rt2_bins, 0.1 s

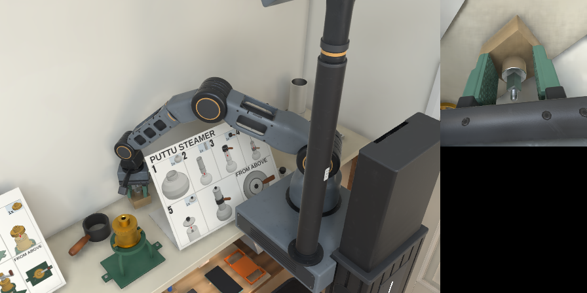R 520 325 49, -1 0 -100, 61 79 -1, 42. Base. Camera -506 782 1040, 63 -50 -60, -63 -77 -2

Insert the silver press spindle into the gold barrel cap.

0 128 128 128 128 128 128 250 128 128 128
